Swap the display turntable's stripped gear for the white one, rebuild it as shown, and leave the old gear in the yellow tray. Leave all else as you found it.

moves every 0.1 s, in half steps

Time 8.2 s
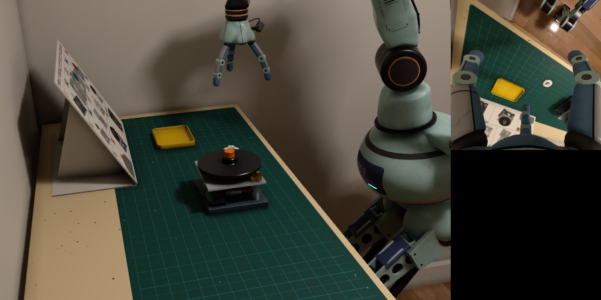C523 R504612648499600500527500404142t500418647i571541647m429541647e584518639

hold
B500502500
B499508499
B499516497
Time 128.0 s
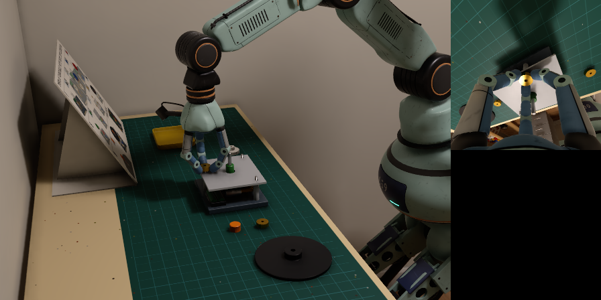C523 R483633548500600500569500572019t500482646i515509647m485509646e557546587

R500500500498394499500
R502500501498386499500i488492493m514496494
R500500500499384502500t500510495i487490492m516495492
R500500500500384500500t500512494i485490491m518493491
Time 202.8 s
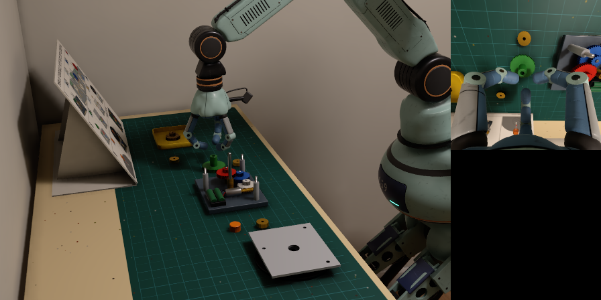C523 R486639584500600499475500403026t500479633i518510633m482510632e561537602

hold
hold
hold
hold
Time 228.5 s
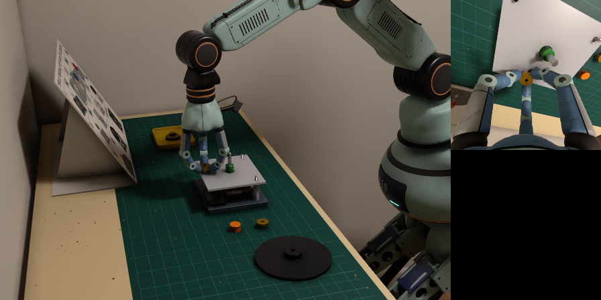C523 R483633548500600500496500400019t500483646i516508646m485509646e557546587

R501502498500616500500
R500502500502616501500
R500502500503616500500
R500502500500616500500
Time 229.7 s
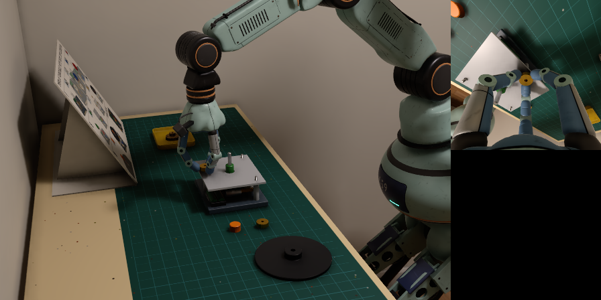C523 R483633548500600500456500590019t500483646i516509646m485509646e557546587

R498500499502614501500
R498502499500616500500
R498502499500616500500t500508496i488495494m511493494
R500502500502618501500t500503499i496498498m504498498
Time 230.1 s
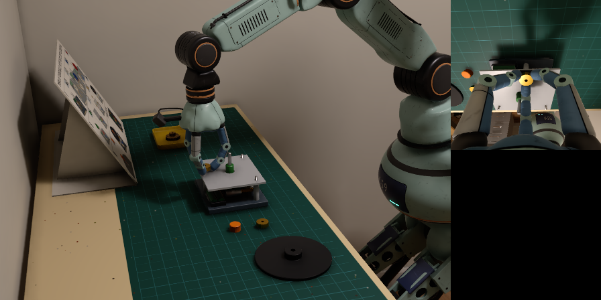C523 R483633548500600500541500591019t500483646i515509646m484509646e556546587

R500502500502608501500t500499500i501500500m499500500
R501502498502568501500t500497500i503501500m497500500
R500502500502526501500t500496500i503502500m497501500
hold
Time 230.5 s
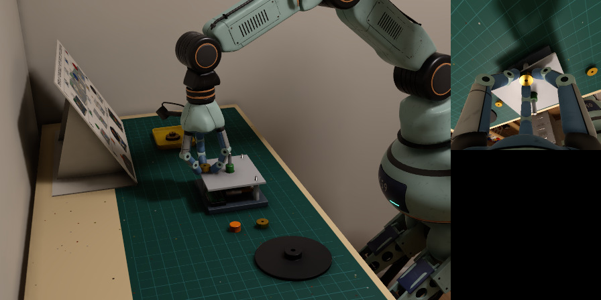C523 R483634548500600500574500567026t500479646i519510646m482511647e556546587

hold
R500490500500450500500t500499500m498500500
R500482500498400499500t500499500
R500488500498382499500
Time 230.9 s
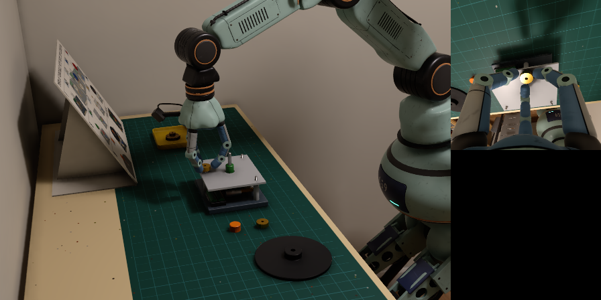C523 R483631548500600500536500593028t500478646i519511646m481510646e557546587

R502496501497382500500m499503500
R500498500499382502500m499501500
R500500500500382500500
R500500500498382499500
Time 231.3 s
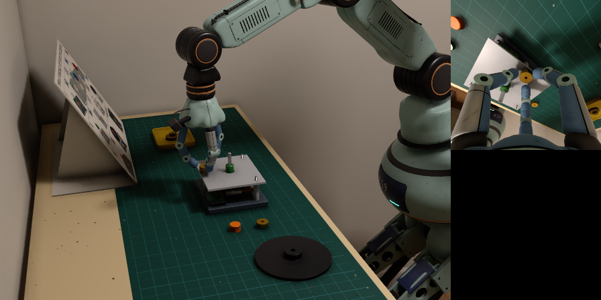C523 R483631548500600500459500591029t500477646i519511646m480511646e557546587

R500500500498382499500
R500500500500382500500
R500500500500382500500
R500500500498384499500
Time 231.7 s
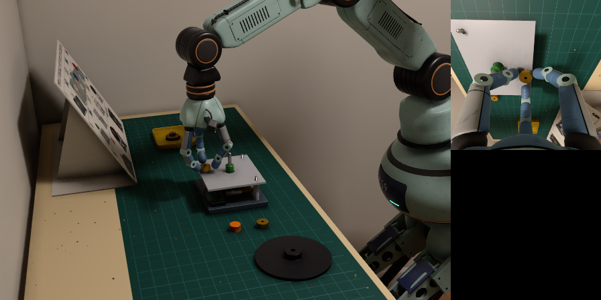C523 R483631548500600500401500515029t500477646i519511646m480511646e557546587

R500500500498380499500
R500500500500382500500
R500500500500380500500
R500500500500384500500
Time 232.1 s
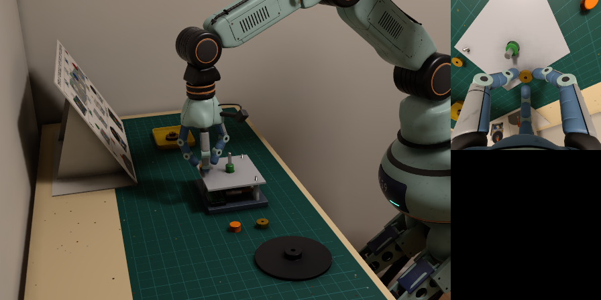C523 R483631548500600500426500433029t500477646i519511646m480511646e557545587

R500500500500382500500
R500500500498380499500
R500500500498380499500
R500500500500382500500
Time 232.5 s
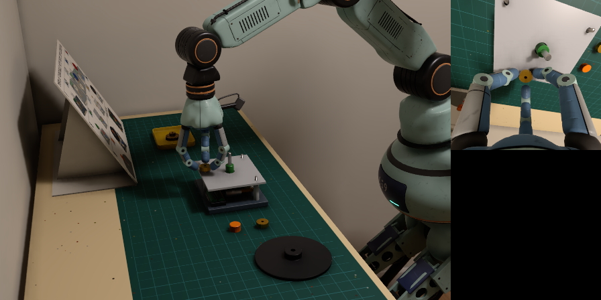C523 R483631548500600499507499400029t500477646i519511646m480511646e557546587

R500500500500384500500
R500500500500382500500
R500500500500382500500i501500500
R502500501500380500500
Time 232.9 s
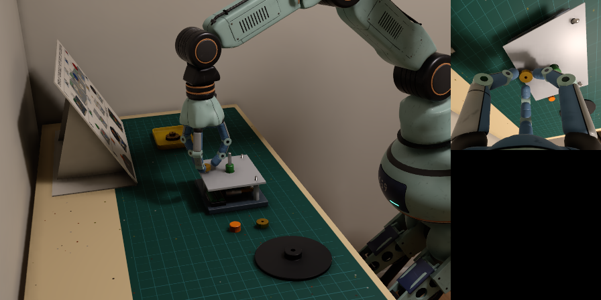C523 R483631548500600500581500442029t500477646i519511646m480511646e557546587

R500500500500382500500t500505500i497498500m504498500
R500508500498380499500
R500516500498390499500t500505500m504498500
R500512500500432500500i496498500m504498500
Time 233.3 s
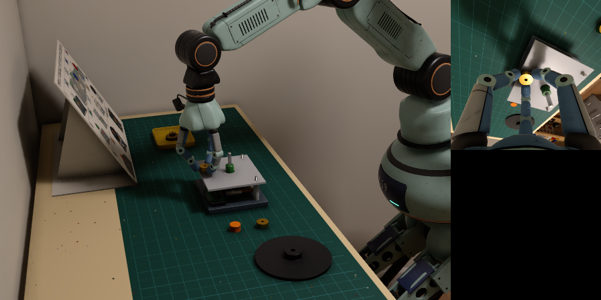C523 R483633548500600500598500520023t500481647i517510646m483510647e557546587

R500504500500476500500t500501500i499500500m501500500
R500502500500496500500t500506497i493496496m508496496
Rt500512494i486492492m515492492
R500500500500508500500t500516492i482489489m519489488
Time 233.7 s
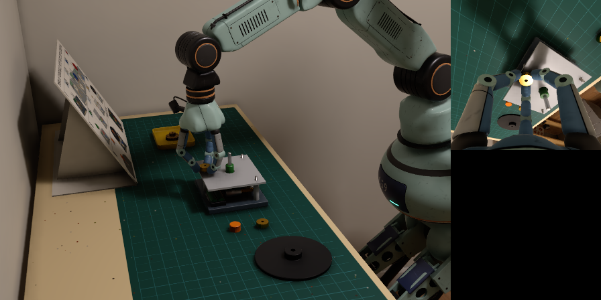C523 R483633548500600500597500525020t500483646i516509646m484509646e556546587

R500500500500550500500t500514493m518489489
R500500500502594501500i483490490
R500500500502612501500m517490490
R500500500500618500500
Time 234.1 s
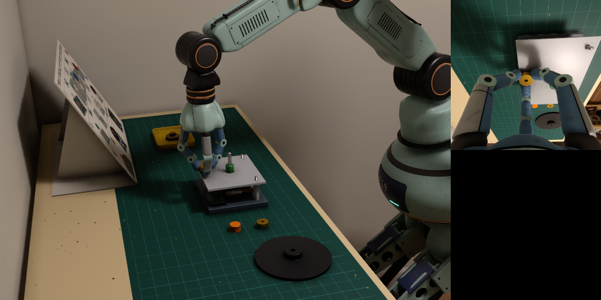C523 R483633548500600500591500458019t500483646i516508645m485509646e557546587

R500500500500620500500
R500500500502620501500
R500500500502616501500
R501500498500618500500i481493490m516488490
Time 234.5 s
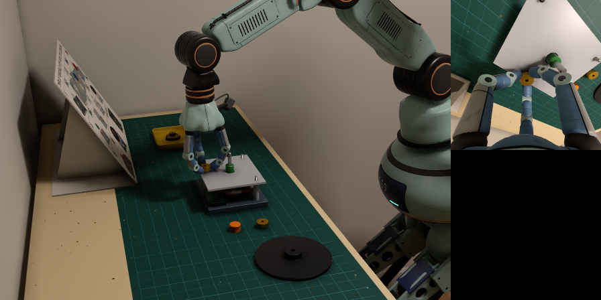C523 R483633549500600500523500403019t500484646i518504645m486511646e556546587

R503500497502618501500i479498491m515486490
R501500498502618501500i479499491
R500500497502618501500
R498500499500618500500
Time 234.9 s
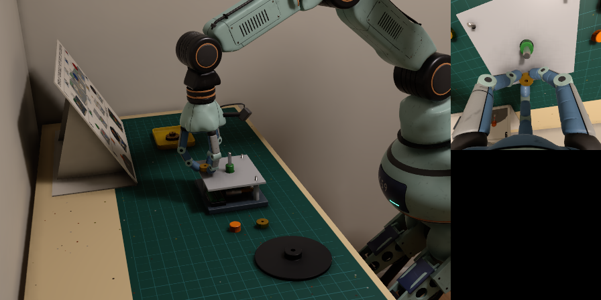C523 R483633548500600500438500421019t500483646i516506645m484507646e557546587

R498500499500620500500
R498500499502616501500
R498500499502616501500i481496491m519493490
R497500500502618501500
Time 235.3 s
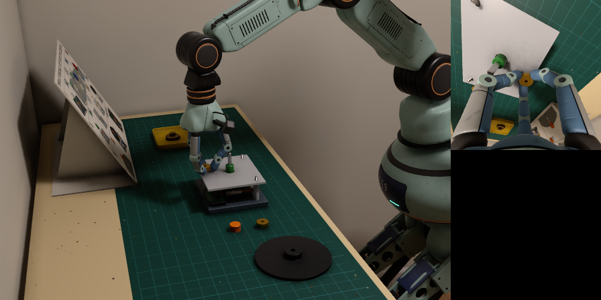C523 R483633548500600500400500499018t500484646i515508645m482505646e557546587

R497500500502616501500m521495490
R497500500500616503500
R499500502500620503500
R497500503500620500500
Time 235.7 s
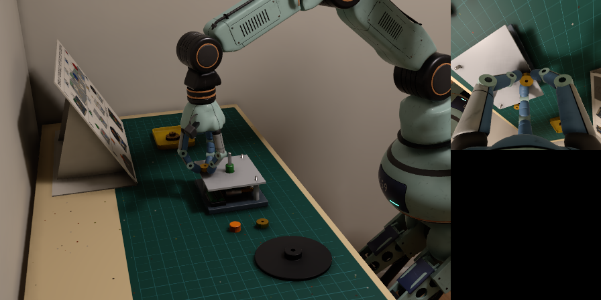C523 R483633548500600500436500576018t500484645i515508646m483506646e557546587

R497500503500618500500
R499500502502618501500i481494490m521495489
R500500503502620501500
R500500503500620500500t500509496i486495493m516495492
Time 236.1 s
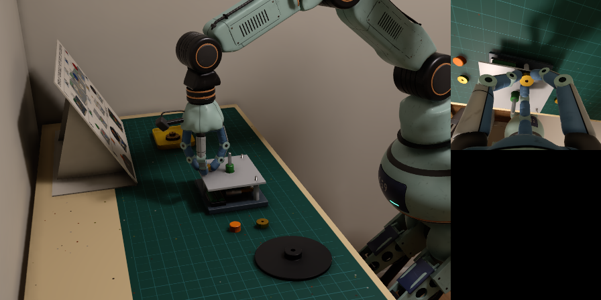C523 R483634548500600500519500598018t500484645i516508646m483507646e557546587

R500500503500620500500t500503499i494499498m505498498
R500500503503610500500t500499500i500501500m499500500
R502502501503568500500t500497499i502503500m496499499
R502500501502524501500t500497499i502503500
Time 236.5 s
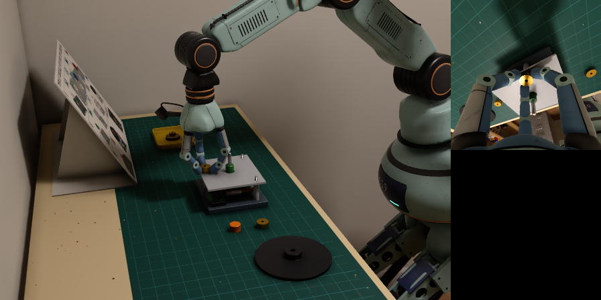C523 R483633548500600500574500568024t500481646i518509646m481508646e556547587

R502500501t500498500
hold
hold
Rm500501500
R500496500500474500500t500498500i501501500m500502500
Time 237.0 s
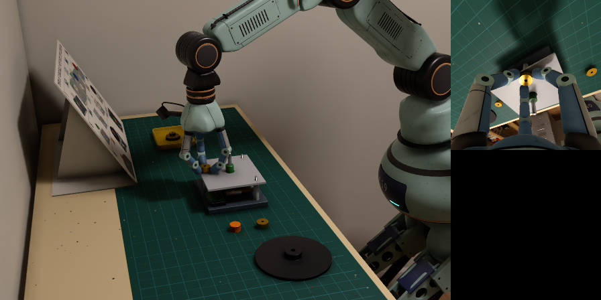C523 R483633548500600500574500567026t500480646i519510646m480508646e557546587

R500488500498426499500t500498501i501501501m500503501
R500486500498394499500i501501501
R502492501498382499500
R502496501499380502500m499503501
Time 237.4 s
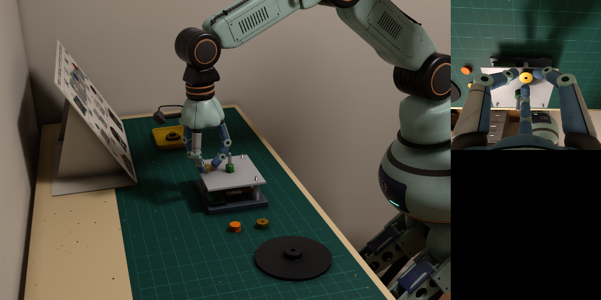C523 R483631548500600500515500599029t500478647i520511647m480510647e557546587

R500500500500380500500t500499500m500501500
R500500500498382499500
R498500499498382499500
R499500502498382499500
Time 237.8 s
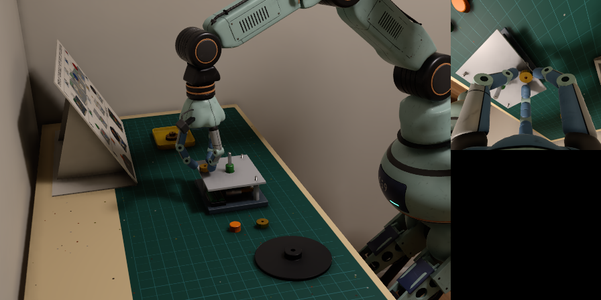C523 R483631548500600500440500580030t500477647i520511647m480511647e557546587

R500500500500380500500
R500500500500380500500
R500500500498384499500
R500500500498382499500
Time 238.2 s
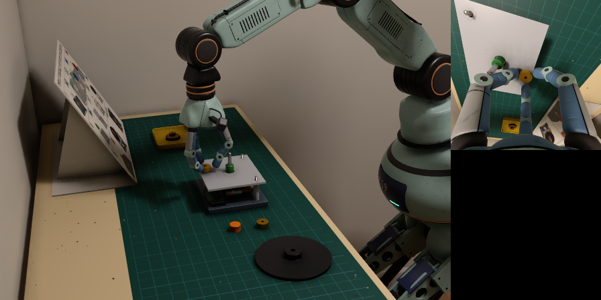C523 R483631548500600500400500493030t500477647i520511647m480511647e557546587

R500500500500382500500
R500500500500382500500
R500500500498382499500
R500500500498382499500
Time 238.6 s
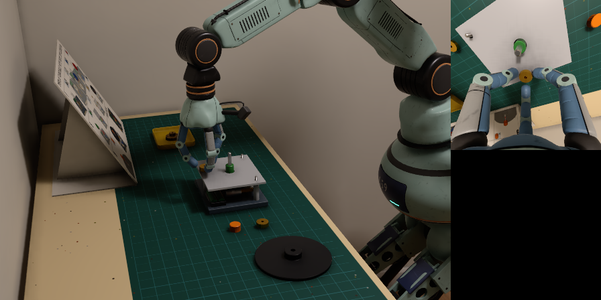C523 R483631548500600500444500417030t500477647i520511647m480511647e557546587

R500500500500384500500
R500500500500384500500
R500500500500380500500
R500500500500382500500
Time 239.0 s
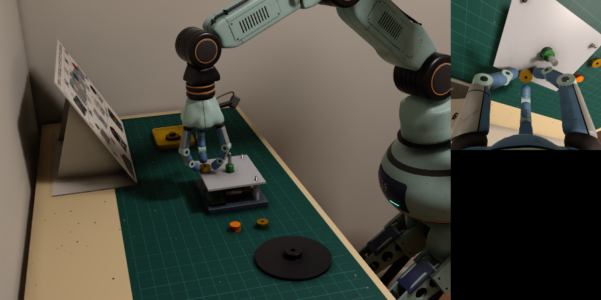C523 R483631548500600500528500404030t500477647i520511647m480511647e557546587

R500500500500382500500
R500500500498382499500i502500500
R500500500498380499500
R500504500500380500500t500505500i495498500m504498500
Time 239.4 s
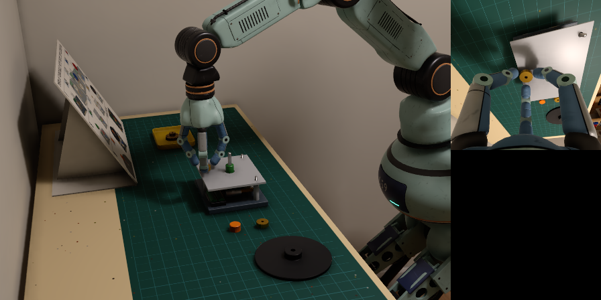C523 R483631548500600500592500462030t500477647i520511647m480511647e557546587

R500514500500382500500i495498500
R500514500500410500500t500505500m504497500
R500508500500454500500t500505500i499500500m505497500
Rt500503499i496497498m504498498
